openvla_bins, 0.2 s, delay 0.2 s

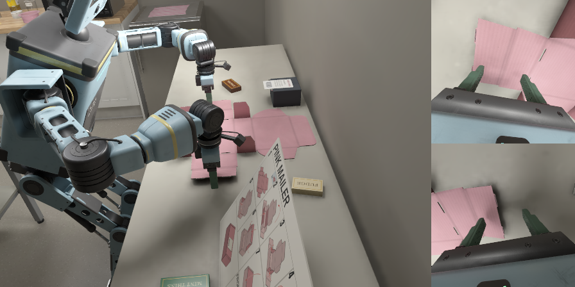R -5 90 1014, 9 78 62, 5 62 -79, 80. L -24 -170 1389, 10 84 53, 4 53 -85, 80. Base. Camera 1537, -9 -82 -57

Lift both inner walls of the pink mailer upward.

127 124 134 128 129 129 185 131 124 135 128 129 129 185 128 128 128
